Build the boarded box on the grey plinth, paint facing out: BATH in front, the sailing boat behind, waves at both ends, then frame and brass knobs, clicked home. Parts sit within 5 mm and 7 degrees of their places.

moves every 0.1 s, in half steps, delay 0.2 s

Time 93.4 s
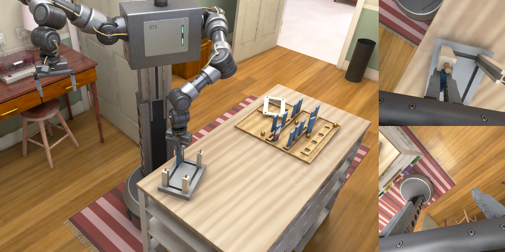C537 R382677531500600500406500465110e348592582 L499764541500600500593500463008e543661568

hold
hold
hold
L502506501500500500527
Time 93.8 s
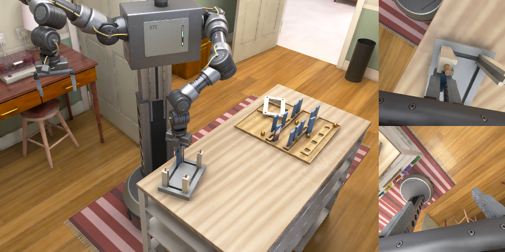C537 R382677531500600500406500465110e349592582 L499765541500600500593500463008e542662568

hold
hold
hold
hold
hold
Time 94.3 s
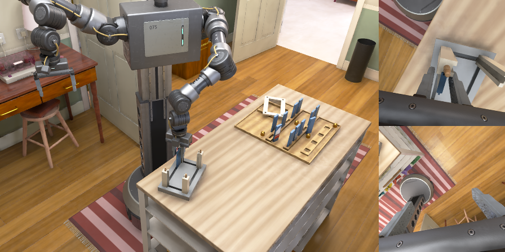C537 R382677531500600500406500465110e349592582 L499765541500600500593500463035e542663568

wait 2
L500498500
L500480500
L500458500
L505430503
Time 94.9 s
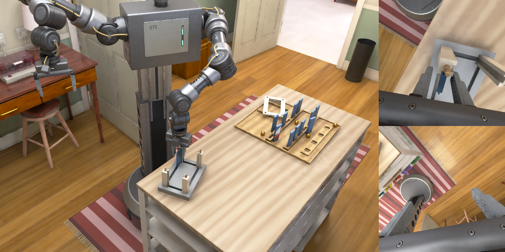C537 R382677531500600500406500465110e349592582 L499765541500600500593500463035e542662568

L511414508
L536418521e555432502
L564440538502502501500e580440510
L588466552502504501500
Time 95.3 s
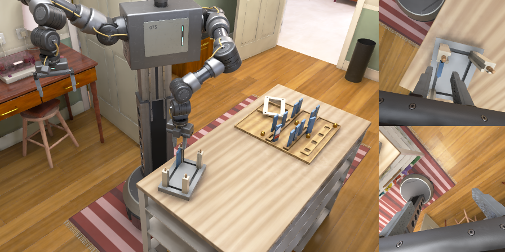C537 R382677531500600500406500465110e349592582 L501750541500600499593500463035e547653568

L600486559502506501500
L605502562500508500500
L607508563501508498500e603492540
L604512563501510498500e600490546
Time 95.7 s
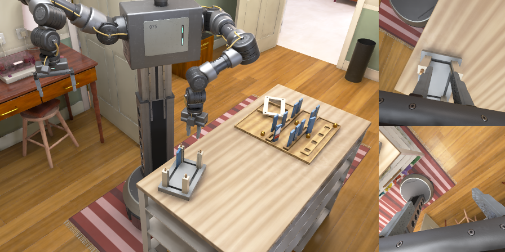C537 R382677531500600500406500465110e348591581 L518743552499600499592501460035e565645571

L604512563503510499500e601492553
L604510563502510501500e599492561
L604512563500510500500
L605512562500510500500
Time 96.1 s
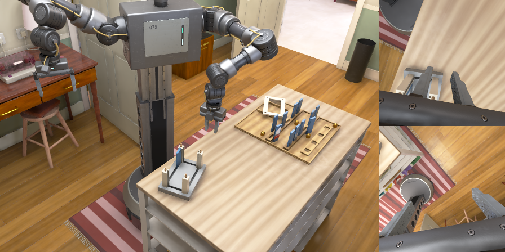C537 R382677531500600500406500465110e349592582 L539745564499600500589500454035e586644580

L604510561500510500500
L604512561501510498500e585498587
L604512563501510498500e581506596
L604512563501508498500e583518613
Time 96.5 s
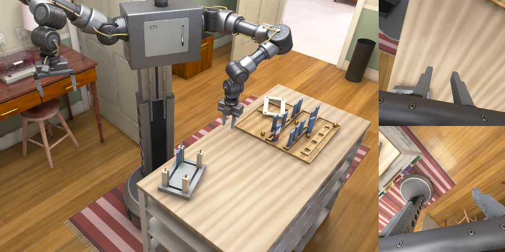C537 R382677531500600500406500465110e348592582 L560747576499600499585501448035e605644595

L604512563500508500500e574516618
L605512562500510500500e562510618
L604510561500510500500e553512623
L604512563501510498500e545516625
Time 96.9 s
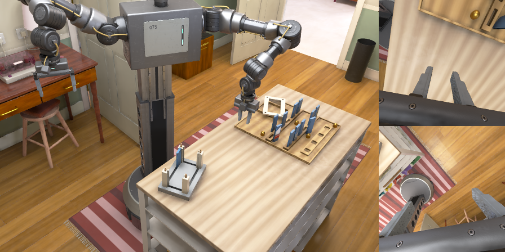C537 R382677531500600500406500465110e348592582 L581749589499600500582500442035e621647617

L604510561501510498500e534508621
L604510561500510500500e522502613
L604512561500510500500
L602512560
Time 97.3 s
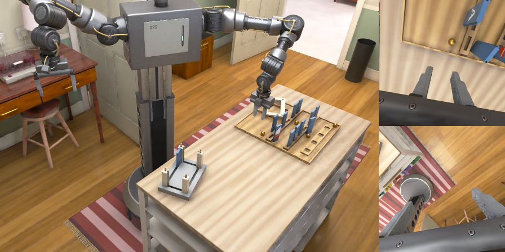C537 R382677531500600500406500465110e349592582 L602750601499600500577500437035e630649642

L597510557501506498500e503510590
L575508546
L551506531
L527504514
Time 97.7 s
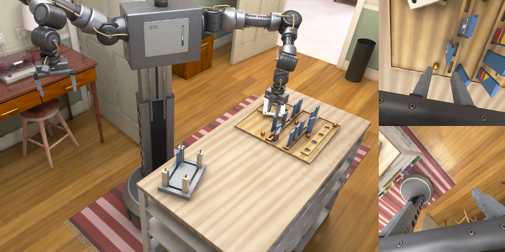C537 R382677531500600500406500465110e349592582 L622752613499600500574501433035e633651662

hold
hold
L500502500
hold
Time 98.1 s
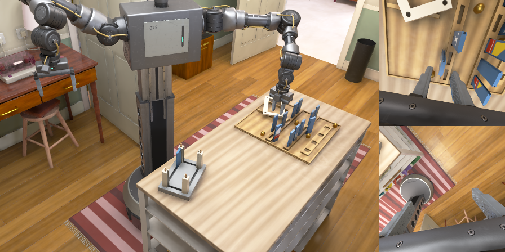C537 R382677531500600500406500465110e349592582 L627753616500600500574500433035e632651667

L502510501
L500524500
L499540497
L499552497
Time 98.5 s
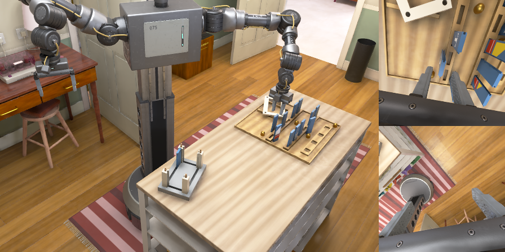C537 R382677531500600500406500465110e349592582 L627754616500600500574500433035e632652667

L498554499
L500546500
L500530500
hold
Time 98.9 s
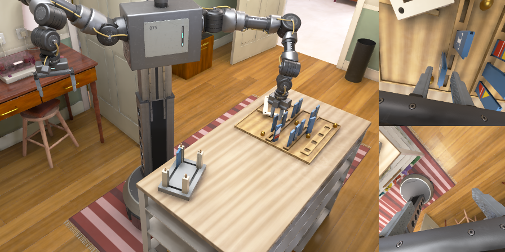C537 R382677531500600500406500465110e349592582 L627762616500600501574501433035e632655663

L500504500
hold
L500502500500500500465
hold
hold
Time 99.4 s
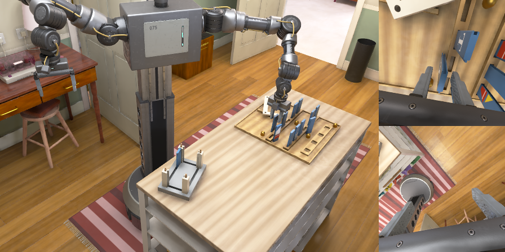C537 R382677531500600500406500465110e349592582 L627766616500600500574500433035e632656661

hold
hold
hold
hold
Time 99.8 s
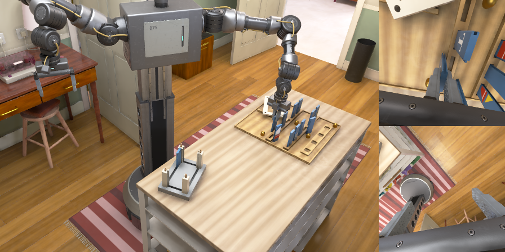C537 R382677531500600500406500465110e349592582 L627766616500600500574500433009e632656661

hold
L500482500
L498458499
L487432491
L469418482
L446422465500498500500e502468483
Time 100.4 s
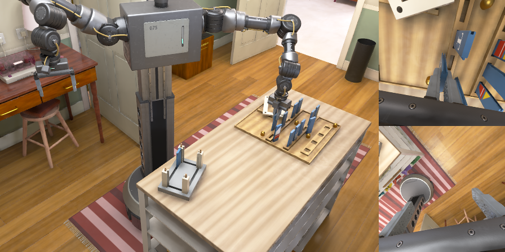C537 R382677531500600500406500465110e349592582 L627763616500600500574500433008e632655663

L426436452e502470454
L411454442500496500500e498476427
L406468438502494501500e494482411
L404478438502492501500e487488399
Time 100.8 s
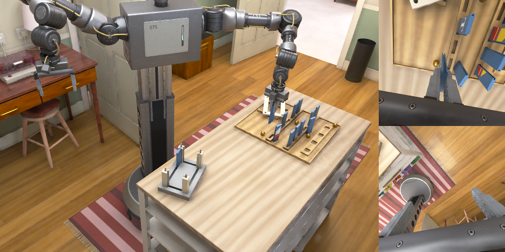C537 R382677531500600500406500465110e349592582 L619748611500600499575500433008e633649661

L402482438500492500500e479488390
L401484439499490502500e473484391
L402484438499490502500
L402484438499492502500
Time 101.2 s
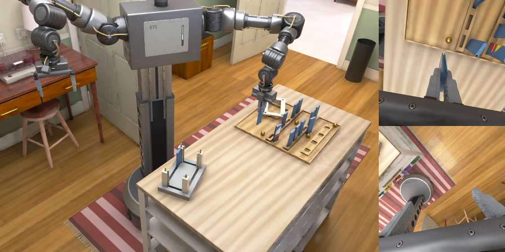C537 R382677531500600500406500465110e348592582 L598741597501600500578500437008e630647641

L402486438500492500500
L402486438500490500500
L402486438500490500500e429472391
L402484438500492500500e419460395
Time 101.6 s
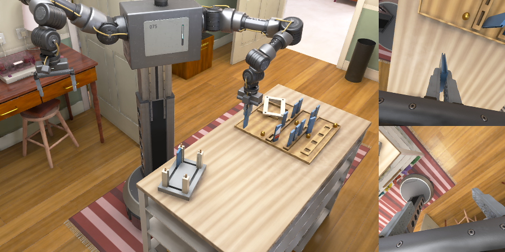C537 R382677531500600500406500465110e348591581 L581737586500600500581500441008e622644619

L402482438499492502500e417464407
L402484438499490502500
L402484438499490502500
L402484438500492500500
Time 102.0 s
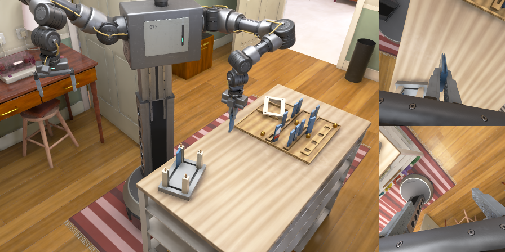C537 R382677531500600500406500465110e348591581 L558734572500600500585500447008e607639598

L402484438500492500500
L402486438500492500500e406484442
L404486438500490500500e400468450
L402484438500490500500e394466456
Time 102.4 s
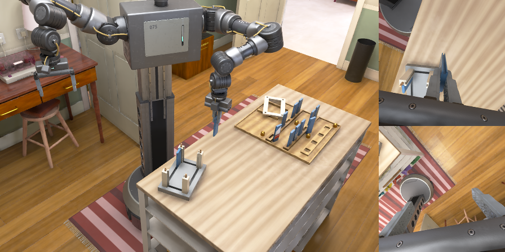C537 R382677531500600500406500465110e349591582 L539730559500600500588500453008e589638583

L402484438499492502500e393478462
L404486438497492501500
L405490439497494501500
L409500441500496500500
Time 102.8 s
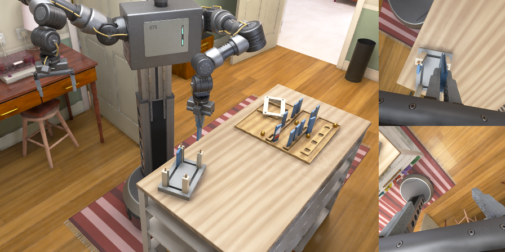C537 R382677531500600500406500465110e349592582 L519727547500600501591500459008e567633574

L418512446500498500500
L439532461
L461548475
L483556489
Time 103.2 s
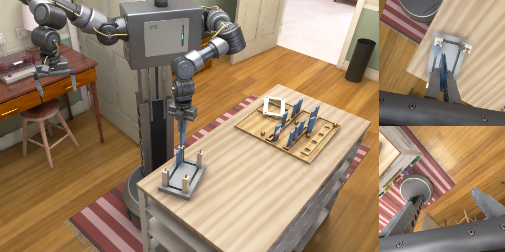C537 R382677531500600500406500465110e349592582 L501726535500600501592500462008e546635569

L497548496
L504530500
hold
hold
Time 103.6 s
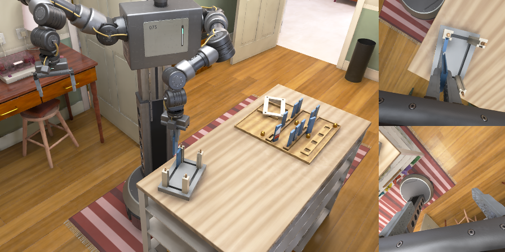C537 R382677531500600500406500465110e349592582 L495735532500600500592500462008e539643567

hold
L498506499
L498510499500498500500
L500514500
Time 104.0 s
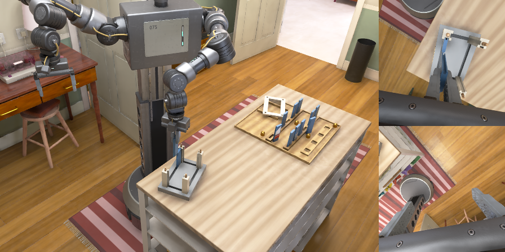C537 R382677531500600500406500465110e349592582 L495737532500600500592500462008e539644567

L500514500
L500516500
L499516502
hold
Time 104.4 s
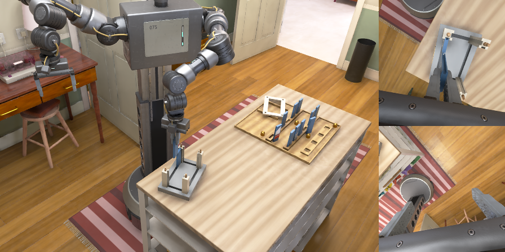C537 R382677531500600500406500465110e349592582 L495739532500600500593500463008e538645567

L500506500
hold
hold
hold
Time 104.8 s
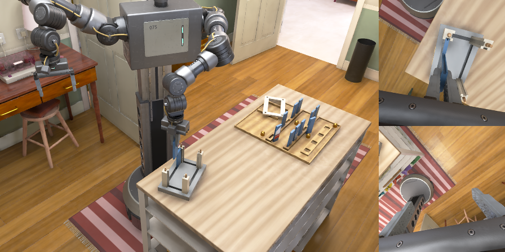C537 R382677531500600500406500465110e349592582 L495741532500600500593500463008e538647567

L500520500
L499542502
L501564503
L502574501498500499500
L502564501
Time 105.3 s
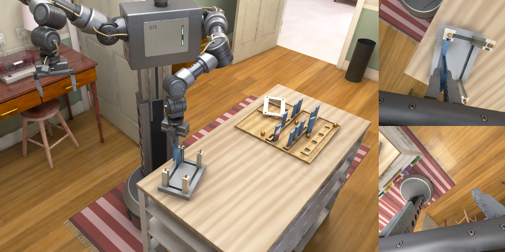C537 R382677531500600500406500465110e349592582 L495744532500600500593500463008e537649567

L502548501
L501538503
L501536503
L500534500
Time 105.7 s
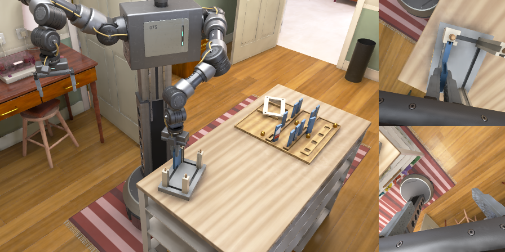C537 R382677531500600500406500465110e349592582 L495757532500600500593500463008e535658568

L500530500
L500524500
L502516501
L502508501
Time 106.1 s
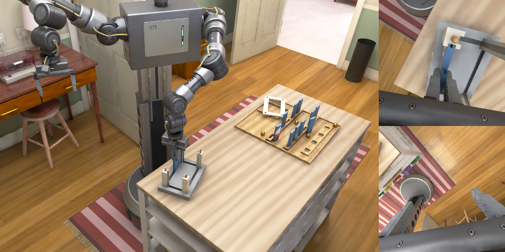C537 R382677531500600500406500465110e349592582 L495763532500600499593499463008e534663568

hold
hold
hold
hold
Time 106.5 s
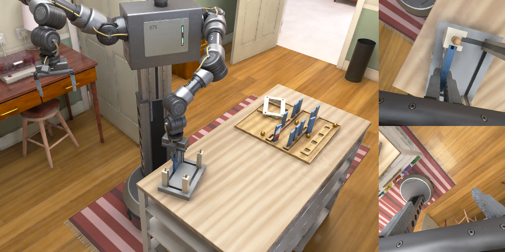C537 R382677531500600500406500465110e349592582 L495765532500600499593499463008e534665569

L502502501500500500527
hold
hold
L500502500
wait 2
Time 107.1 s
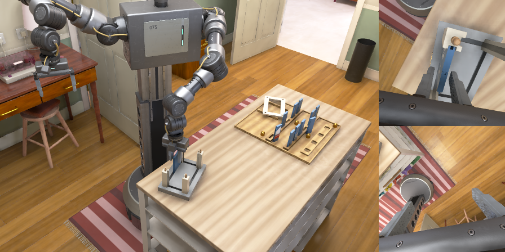C537 R382677531500600500406500465110e349592582 L495765532500600499593499463036e534665569

hold
hold
L500498500
L500482500
L504462502e513464493
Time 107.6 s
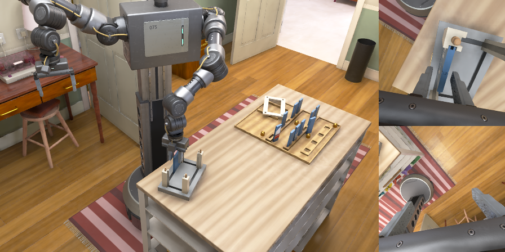C537 R382677531500600500406500465110e349592582 L495765532500600499593499463035e534665569

L519440512e539442494
L537430524
L564438538
L584456551502502501500
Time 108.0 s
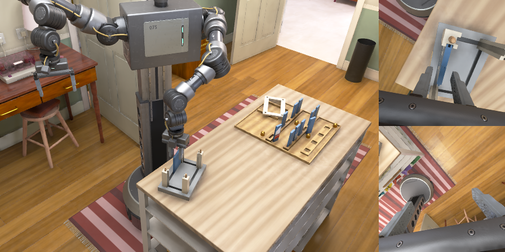C537 R382677531500600500406500465110e349592582 L496760532500600499593499463035e537658568

L596476559502504501500
L598490562502506501500e611474524
L600500563502506501500e608478531
L598504562500508500500
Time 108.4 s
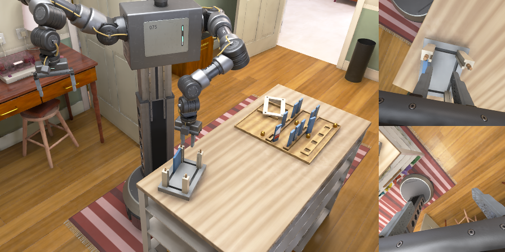C537 R382677531500600500406500465110e348592582 L509748540500600499592499462035e558650569

L600506563501508498500
L600506563501508498500
L598508562502506501500
L598508562502508501500e595488561
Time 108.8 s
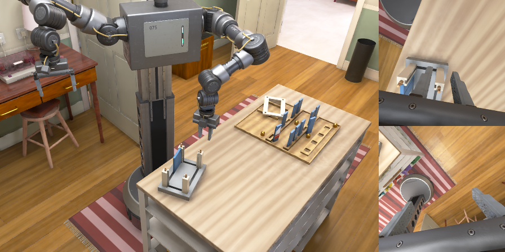C537 R382677531500600500406500465110e349592582 L531747554500600499590499457035e579647577

L599508561502508501500e587490566
L601506562501508498500e585490571
L599508565501506498500e585496580
L598504562500508500500e576488583
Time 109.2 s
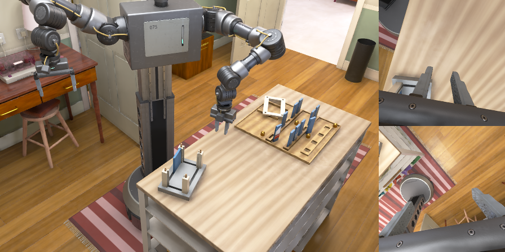C537 R382677531500600500406500465110e349592582 L551748567500600499588500452035e597646588

L598508562500508500500e577506594
L597506560500508500500e576516605
L598510562500506500500e567514609
L599506561500506500500
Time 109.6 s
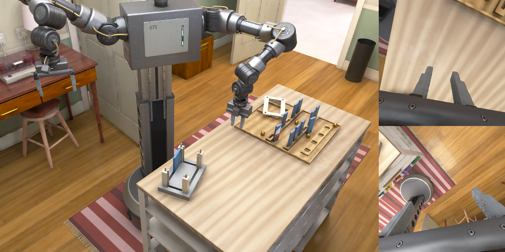C537 R382677531500600500406500465110e348591582 L569749578500600500585500448035e614645606

L598506562500508500500e553508615
L598504562501508498500e544512620
L600508563501508498500
L599508561500508500500
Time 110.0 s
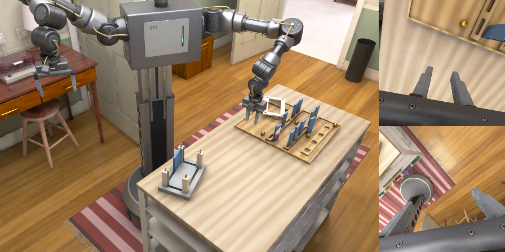C537 R382677531500600500406500465110e349592582 L591750591499600500582500443035e626648629

L599506561500508500500
L598506562500506500500
L598506562501506498500
L598506562501506498500
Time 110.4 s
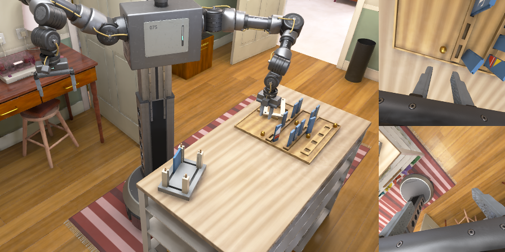C537 R382677531500600500406500465110e349592582 L608751602499600500579500439035e632650651

L596506559501506498500
L589506555500504500500
L570506543
L550504530
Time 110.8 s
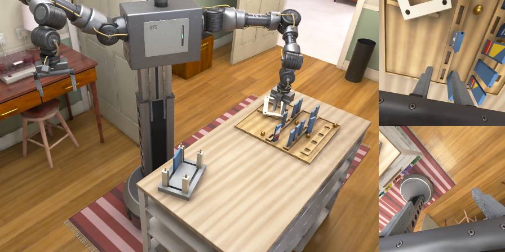C537 R382677531500600500406500465110e349592582 L630752616500600500576500435035e632651668

L525504513
L509502505
hold
hold
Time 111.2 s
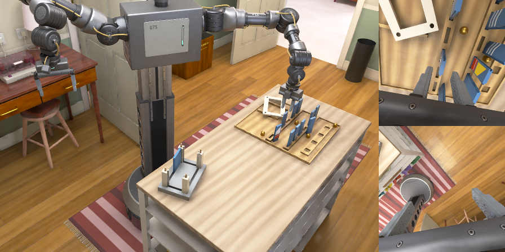C537 R382677531500600500406500465110e349592582 L641753623499600500576501435035e632651674

hold
L498518499
L498534499
L499548502
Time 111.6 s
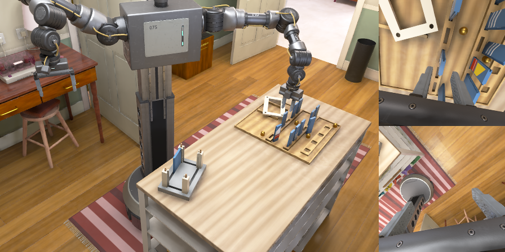C537 R382677531500600500406500465110e349592582 L641752623500600500576500435035e632651674

L500554500
L498550499
L500538500
L500522500
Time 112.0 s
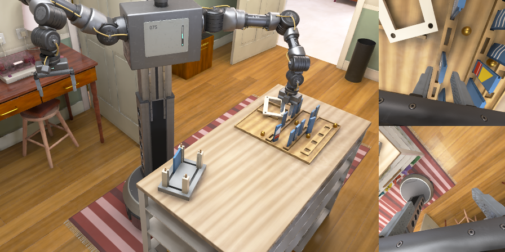C537 R382677531500600500406500465110e349592582 L641759623499600500576501435035e632654670

hold
hold
L500502500500500500465
hold
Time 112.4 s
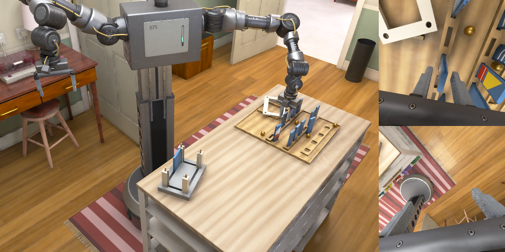C537 R382677531500600500406500465110e349592582 L641766623500600500576500435035e632656668

hold
hold
hold
hold
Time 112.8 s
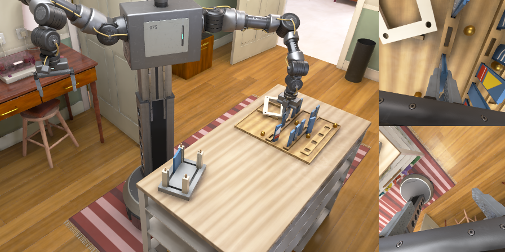C537 R382677531500600500406500465110e349592582 L641766623500600500576500435009e632656668

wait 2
L500480500
L498456499
L489426492
L474408484
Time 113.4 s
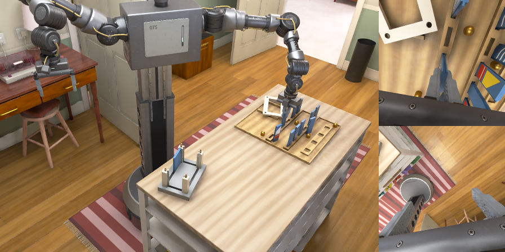C537 R382677531500600500406500465110e349592582 L641763623500600500576500435008e632655668

L458406469
L441420458
L435442452
L435460452500498500500
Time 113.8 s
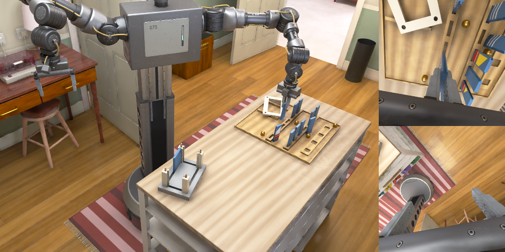C537 R382677531500600500406500465110e349592582 L635745619500600500576500435008e632651673

L435472452500496500500
L435478452500494500500
L434484454502494501500
L433488451500492500500e498482434
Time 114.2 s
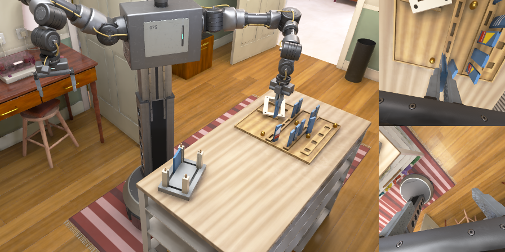C537 R382677531500600500406500465110e349592582 L624738610500600500577499436008e633648666

L431490451500492500500e495478427
L433492451500492500500e491480426
L432496453501494503500e488482424
L430498452499494502500
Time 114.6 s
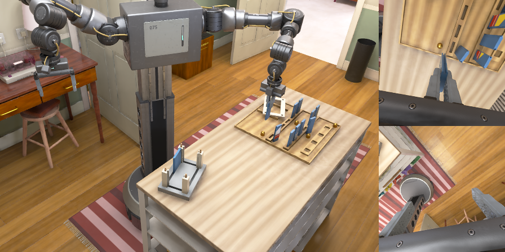C537 R382677531500600500406500465110e349592582 L608734600501600500580499441008e632645652

L431498451500492500500
L431498451500492500500e473476414
L433498451500492500500e469472416
L433496451499494502500
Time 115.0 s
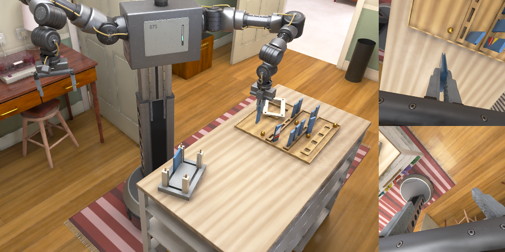C537 R382677531500600500406500465110e348591581 L595733590501600500583500445008e629643636

L431498451499494502500
L433498451500492500500
L433498451500492500500
L433498451500492500500
